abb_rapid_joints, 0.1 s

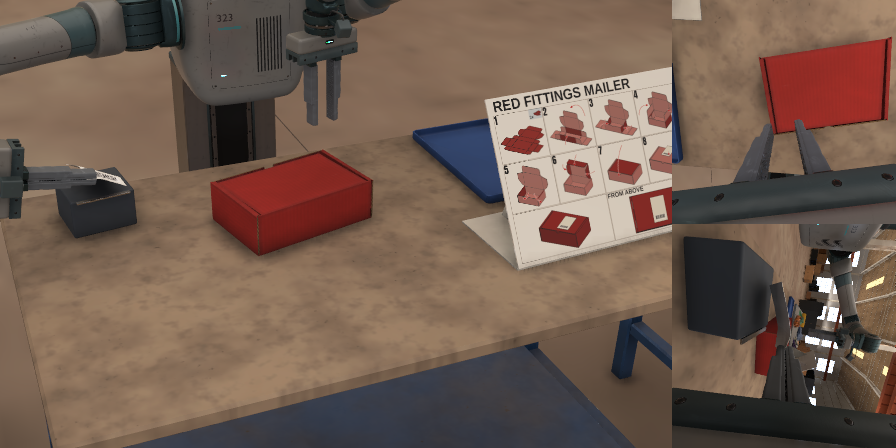R joints 101 71 -118 69 -3 96 -17, 540 -438 130, -10 98 -19, -2 19 98, 0. L joints 117 17 -96 99 115 -88 94, 536 8 177, 0 0 -100, 23 -97 0, 34. Torso joints 585. Base. Camera 2156 -630 917, -81 33 -49, 38 93 1
T_ROB_R: MoveAbsJ [101.1,70.6,-118.5,69.1,-3.3,96.2,-17.3], vmax, fine, tool0;
T_ROB_R: g_MoveTo 0.1;
T_ROB_L: MoveAbsJ [116.8,17.4,-96.2,99.5,115.3,-88.1,93.6], vmax, fine, tool0;
T_ROB_L: g_MoveTo 34.0;
Set_torso [584.5];
Set_base [0.0,0.0,0.0];

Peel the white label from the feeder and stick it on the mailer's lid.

T_ROB_R: MoveAbsJ [105.4,69.2,-115.7,75.0,-2.9,91.3,-9.8], vmax, fine, tool0;
T_ROB_R: g_MoveTo 0.0;
T_ROB_L: MoveAbsJ [116.8,17.4,-96.2,99.4,115.3,-88.1,93.6], vmax, fine, tool0;
Set_base [-0.1,0.1,0.0];
